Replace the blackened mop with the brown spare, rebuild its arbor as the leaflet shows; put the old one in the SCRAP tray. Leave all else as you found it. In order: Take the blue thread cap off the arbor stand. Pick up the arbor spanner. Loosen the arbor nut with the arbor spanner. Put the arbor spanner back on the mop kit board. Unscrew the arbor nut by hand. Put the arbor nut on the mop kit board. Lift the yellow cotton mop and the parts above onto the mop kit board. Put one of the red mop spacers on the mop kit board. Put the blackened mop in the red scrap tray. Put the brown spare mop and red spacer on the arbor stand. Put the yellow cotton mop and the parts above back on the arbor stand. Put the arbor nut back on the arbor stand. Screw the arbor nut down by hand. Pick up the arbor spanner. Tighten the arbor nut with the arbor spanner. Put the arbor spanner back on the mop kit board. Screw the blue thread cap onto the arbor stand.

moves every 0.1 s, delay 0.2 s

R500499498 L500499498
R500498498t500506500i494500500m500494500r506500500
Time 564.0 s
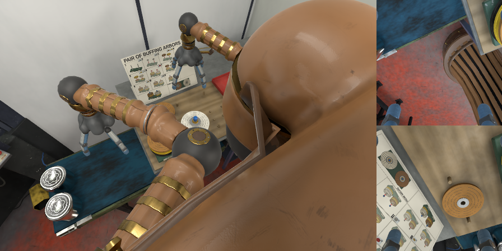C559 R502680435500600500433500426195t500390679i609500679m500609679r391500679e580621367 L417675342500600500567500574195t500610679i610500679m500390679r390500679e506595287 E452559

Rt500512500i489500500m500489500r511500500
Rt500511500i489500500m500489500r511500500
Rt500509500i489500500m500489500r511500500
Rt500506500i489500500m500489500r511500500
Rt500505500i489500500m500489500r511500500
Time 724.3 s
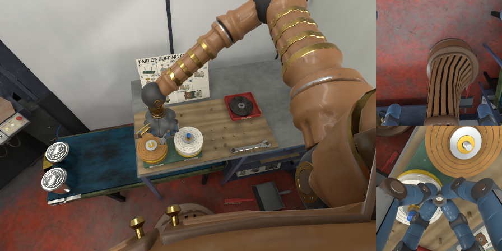C560 R473688344500600500488500599015t500483678i517500677m499518677r483500677e557561373 L347658168500600500421500561195t500610679i610500679m500390679r390500679e344598270 E483560

R476496496500458500500
R480497496500465500500
R485498497500472501500
R489504497500477501500
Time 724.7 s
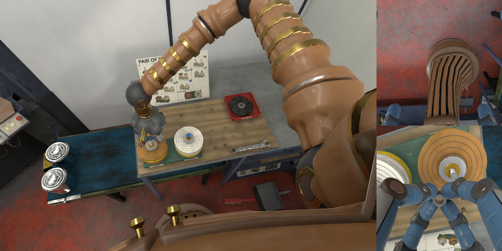C560 R462686343501600500430500571015t500483678i517500677m499518677r483500677e544557373 L347658168500600500421500561195t500610679i610500679m500390679r390500679e344598270 E483560

R491510498500482500500
R495514499500489500500
R499514499500495501500
R500510499501498501500
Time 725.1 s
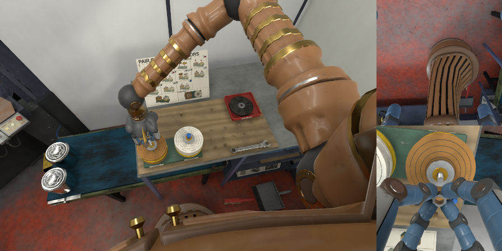C560 R456689342501600500411501545015t500483678i517500677m499518677r483500677e537558372 L347658168500600500421500561195t500610679i610500679m500390679r390500679e344598270 E483560

R501504499
Ri489500494m502489494r510498495
R502500499500500500500
hold
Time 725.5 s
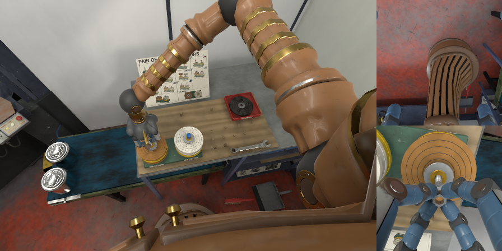C560 R456693342500600500410500543015t500483678i517500677m499518677r483500677e535561371 L347658168500600500421500561195t500610679i610500679m500390679r390500679e344598270 E483560

hold
R502504499500507500500
R502510499500515500500
R502515500500522500500
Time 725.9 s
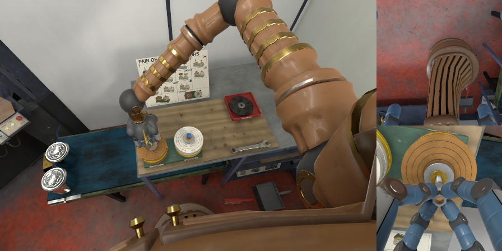C560 R456694342500600500411500546015t500483678i517499677m499518677r483500677e535562371 L347658168500600500421500561195t500610679i610500679m500390679r390500679e344598270 E483560

R502518500500524500500
R502515499500517501500
R502511499500508501500
R502506499500503500500
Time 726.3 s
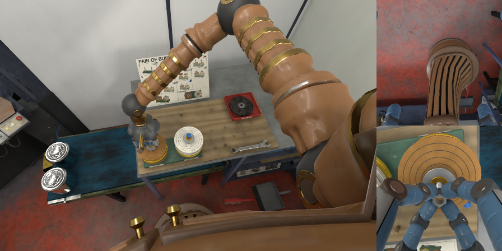C560 R456701342501600500428501570015t500483678i517499677m500518677r483500677e535568371 L347658168500600500421500561195t500610679i610500679m500390679r390500679e344598270 E483560

R501502499
R501500499
hold
hold
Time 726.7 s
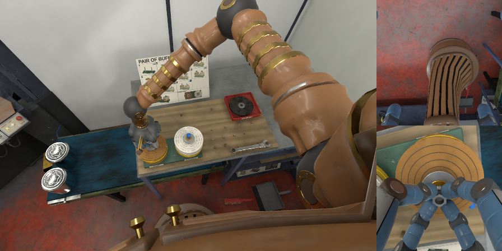C560 R456703342500600500432501573015t500483678i517499677m500518677r483500677e535571371 L347658168500600500421500561195t500610679i610500679m500390679r390500679e344598270 E483560

hold
R501502500
R501506499
R501507499500501500500
R501506499
R502504499
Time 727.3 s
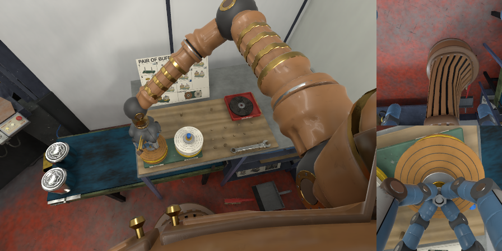C560 R456705342500600500431501573015t500483678i517499677m500518677r483500677e535572371 L347658168500600500421500561195t500610679i610500679m500390679r390500679e344598270 E483560

R502502499
R501500500501501501500
R501500500501503501500
R501500500500507500500t499510495i490502495
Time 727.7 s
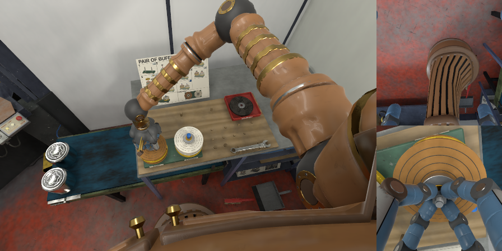C560 R456707342501600499432501573015t500483678i517499677m499517677r483500677e534573371 L347658168500600500421500561195t500610679i610500679m500390679r390500679e344598270 E483560

R501500500500513500500
R501500500500527500500
R501500500500541500500
R501500500500547500500e510519499
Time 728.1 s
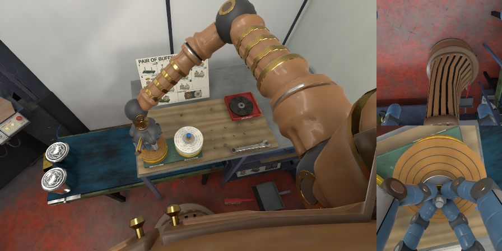C560 R456707342500600500441500581015t500483678i517499677m500517677r483500677e535574371 L347658168500600500421500561195t500610679i610500679m500390679r390500679e344598270 E483560

R501500499501548501500
R501500500501548501500
R501500500500549500500
R501500500500550500500
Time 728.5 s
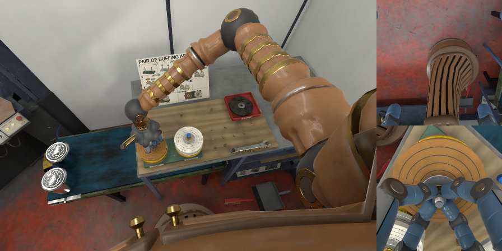C560 R456707342500600500504500600015t500483678i517499677m500517677r483500677e540581371 L347658168500600500421500561195t500610679i610500679m500390679r390500679e344599270 E483560

R501500500501550500500
R502500500501550500500
R502499500500549500500
R502499500500549500500e511525494
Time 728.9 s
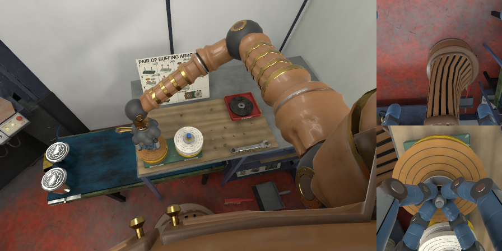C560 R456707342500600500572500570015t500483678i517500677m500518677r483500678e544589370 L347658168500600500421500561195t500610679i610500679m500390679r390500679e344599270 E483560

R501499500501550500500t499510494m501490495r510497495
R502499500501550500500
R502499499501549500500
R502499499501549500500
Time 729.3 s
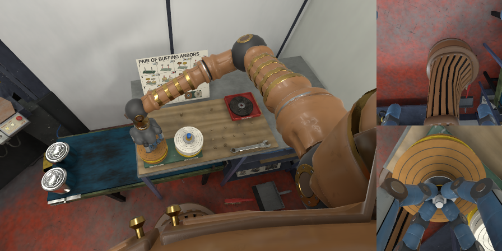C560 R456707342500600499600500500015t500483678i517500677m499518678r482500678e550598368 L347658168500600500421500561195t500610679i610500679m500390679r390500679e344598270 E483560

R502499499500549500500
R502499499500549500500
R501499499500550500500
R501499499500551500500
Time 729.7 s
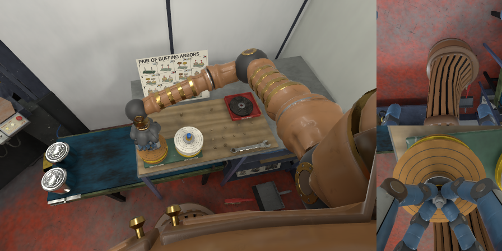C560 R456707342500600500573500431015t500483678i517500677m499518678r482500678e555608364 L347658168500600500421500561195t500610679i610500679m500390679r390500679e344598270 E483560

R501499499500551500500e505529484
R501499499501551499500
R501499499501552499500t499509495m502489494r511497494
R501499499500552500500t499509495
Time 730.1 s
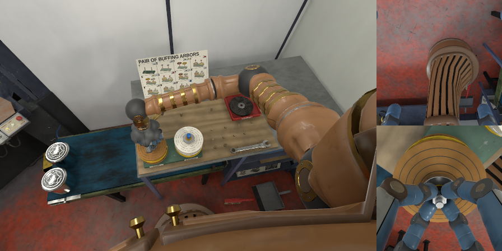C560 R456707342500600499503499400015t500483678i517500677m499518678r482500678e558620358 L347658168500600500421500561195t500610679i610500679m500390679r390500679e344598270 E483560

R502498499500552500500t499509494
R502498499501553500500t499510494r510497494
R501498499501551500500t499510494
R501498499501533500500t499509495
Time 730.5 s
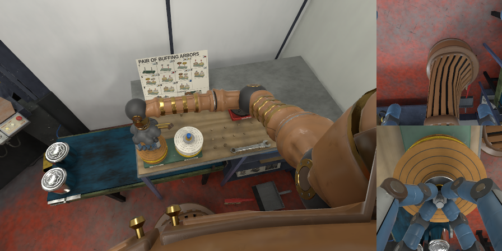C560 R456707342500600499430499428015t500483678i518500678m500518678r483500678e560633349 L347658168500600500421500561195t500610679i610500679m500390679r390500679e344598270 E483560

Rt499509495
R501498499500501500500t499509495
Rt499509495
Rt499508496i491502495m501491495r508497495
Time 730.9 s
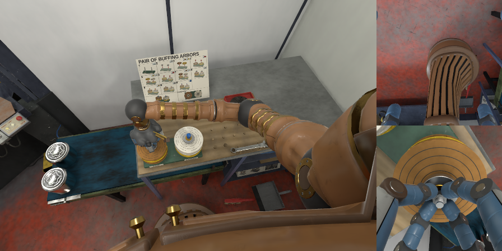C560 R456707342500600500404500471015t500483678i518500678m500518678r483500677e560641342 L347658168500600500421500561195t500610679i610500679m500390679r390500679e344598270 E483560

R501498499500498500500t500503498i497501498m500496498r503499498
R501498499500495500500t500499500i501500500m500501500r499500500
R501498499500477500500t500499500i501500500r499500500
R501499499500457500500t500499500i502500500m501502500r498500500
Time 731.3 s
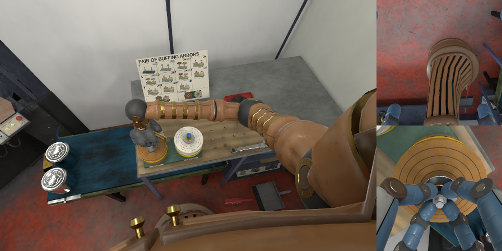C560 R456707342500600500405500469016t500483678i518500678m500518678r482500677e560641342 L347658168500600500421500561195t500610679i610500679m500390679r390500679e344598270 E483560

R501499500500448500500t500498500i502500500m501502500r498500500
R502499500500447501500t500499499i502500500m500502500
R502499499500447501500t500499499
R502499499500448500500m500501500e494474518
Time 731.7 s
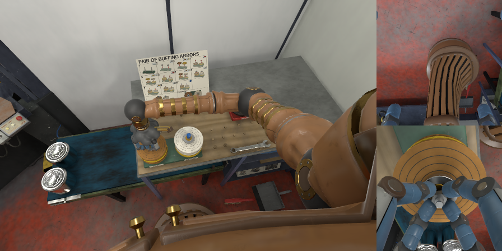C560 R456707342501600500443501418021t500480678i520500678m500521678r480500678e559628353 L347658168500600500421500561195t500610679i610500679m500390679r390500679e344599270 E483560

R502499499499449500500t500499500i501500500m500501500r499500500
R502499499499450500500t500498501i502500501m500502500r498500501
R501499500500450500500t500498501
R501499500500449500500t500498501i502500501r498500501
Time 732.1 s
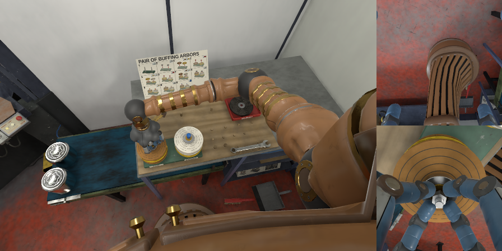C560 R456707342500600500510500400023t500479677i521500678m500522678r479500678e558619359 L347658168500600500421500561195t500610679i610500679m500390679r390500679e344598270 E483560

R502499500499449500500m500501501
R502499499499450500500
R502499499499451501500r499500500
R501498499500451501500
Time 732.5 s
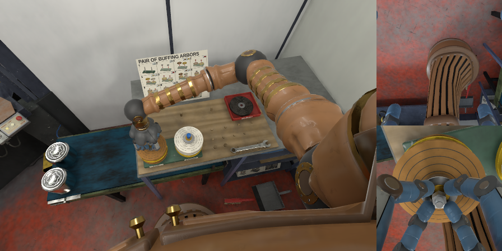C560 R456707342501600500577500436027t500477678i523500679m500523678r477500679e553607365 L347658168500600500421500561195t500610679i610500679m500390679r390500679e344598270 E483560

R502499499500452500500t500499500
R501499500500452500500e488483504
R501499500499451500500
R502499500499451500500
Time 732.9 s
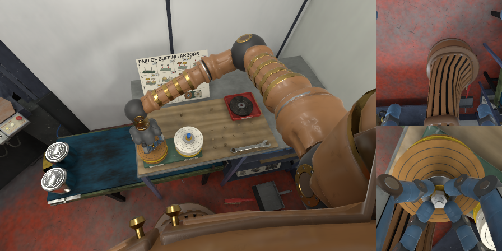C560 R456707342500600500600500507028t500477679i523500679m500524679r476500679e548596368 L347658168500600500421500561195t500610679i610500679m500390679r390500679e344598270 E483560

R502499499500452501500
R502499499500452501500
R501499499500451500500
R501499499500451500500
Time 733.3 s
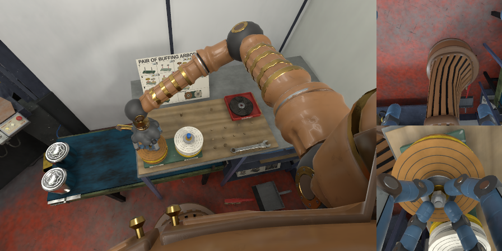C560 R456707342500600500568500573028t500476679i523500679m500524679r476500679e544588370 L347658168500600500421500561195t500610679i610500679m500390679r390500679e344598270 E483560

R501499500500452500500
R501499499499452500500e489488500
R502499499500451500500
R502499500500451500500
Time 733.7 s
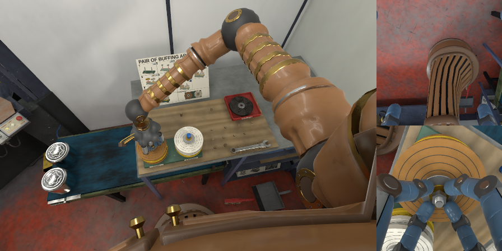C560 R456707342500600500500500600028t500476679i523500679m500524679r476500679e539579371 L347658168500600500421500561195t500610679i610500679m500390679r390500679e344598270 E483560

R501499499500452500500
R501499499500452500500
R502499499500453499500
R501499500500453500500
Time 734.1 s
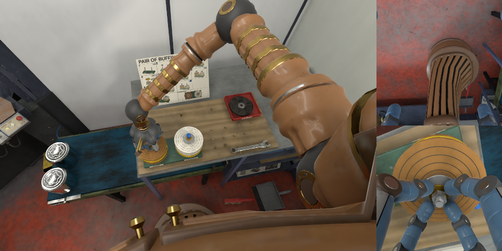C560 R456707342500600500431500573028t500476679i523500679m500524679r476500679e534573371 L347658168500600500421500561195t500610679i610500679m500390679r390500679e344598270 E483560

R502499500500453500500
R501499499500460500500
R501499499500478500500
R502500499500493500500
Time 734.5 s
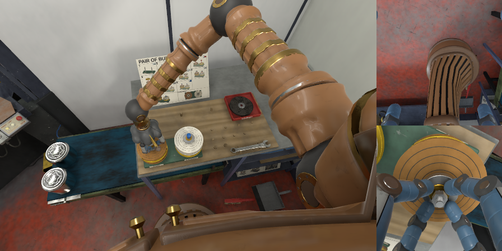C560 R456707342500600500400500508028t500476679i523500679m500524679r476500679e530567370 L347658168500600500421500561195t500610679i610500679m500390679r390500679e344598270 E483560

hold
hold
R501499499500502500500t500503500i496500500m500495500r504500500
R501499499500504500500t500504500i495500500m500494500r505500500
